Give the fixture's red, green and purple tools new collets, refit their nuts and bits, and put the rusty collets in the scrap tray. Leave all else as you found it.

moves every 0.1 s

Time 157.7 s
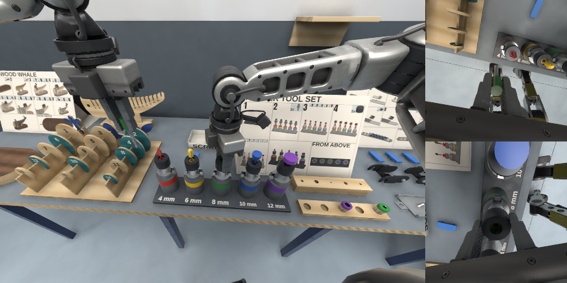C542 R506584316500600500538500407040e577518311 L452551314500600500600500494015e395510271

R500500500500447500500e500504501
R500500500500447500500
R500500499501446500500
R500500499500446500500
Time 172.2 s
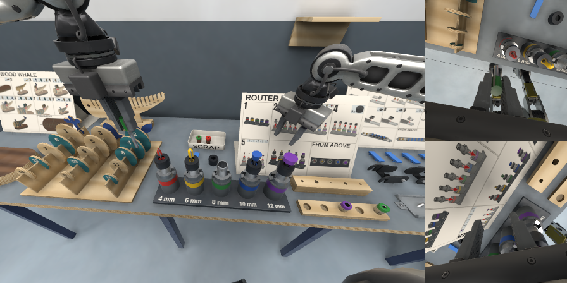C542 R557578334494599510563511423042e614527284 L452552314500600500600500494015e395510271

R549509473497500498500
R549510473498500498500
R549510472498500498500
R549510472497500499500
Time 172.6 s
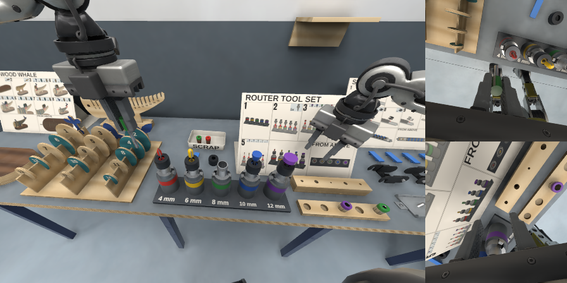C542 R578582323496600507563508423042e623536265 L452552314500600500600500494015e395510271

R549509473497500499500
R549509473498500498500e505524455
R549509473498500498500
R548510473498500499500
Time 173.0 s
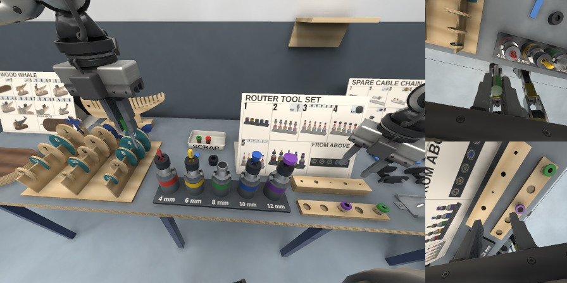C541 R599586311497600504564505423042e626546245 L452552314500600500600500494015e395510271

R549510472497501498500
R549510473e496504464
R547514474498500498500e495501468
R542520477498500498500e494504474
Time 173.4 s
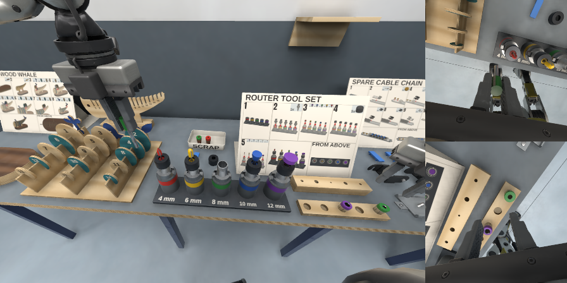C542 R617590301499600501563502423042e624549229 L452552314500600500600500494015e395510271

R528524485
R514525493
R504517498
hold
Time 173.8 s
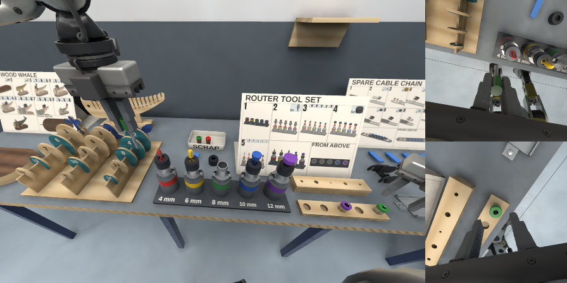C542 R625600296500600500563500423042e623550224 L452552314500600500600500494015e395510271

R499500500500500500500
hold
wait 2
R500500501
R500499501
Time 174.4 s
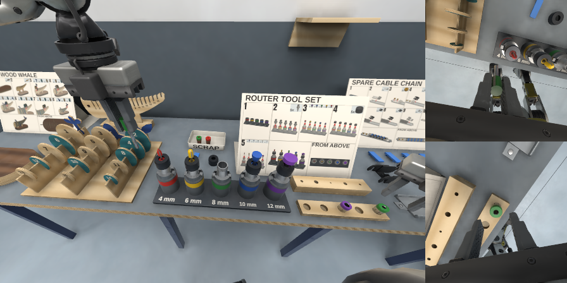C542 R625600296500600500563500423042e623550224 L452552314500600500600500494015e395510271

hold
hold
hold
R499508500
R499516500
